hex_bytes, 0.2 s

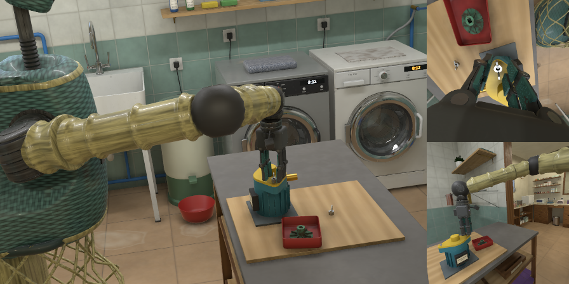R 112 759 1667, 0 100 0, -89 0 45, 32. Camera 934, -3 36 93, 100 9 0

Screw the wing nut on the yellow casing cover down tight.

7FD8027F97FF7FE9A9FFF
